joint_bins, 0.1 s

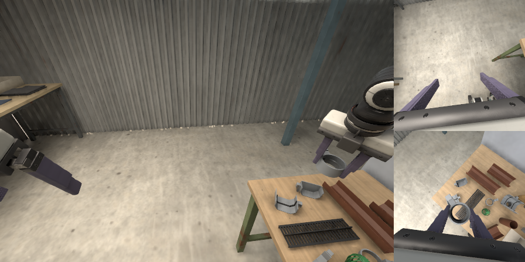R joints 115 75 -104 113 82 -95 93, 444 -425 326, 22 -22 -95, -83 -55 -7, 57. L joints 145 69 -118 131 -78 86 -122, 389 280 392, 34 0 -94, 0 -100 0, 128. Torso joints 388. Base. Camera 159 -9 657, 83 -9 -54, -11 -99 0

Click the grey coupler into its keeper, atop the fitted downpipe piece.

128 129 128 128 128 128 128 93 128 128 128 128 128 128 128 255 128 131 128 123
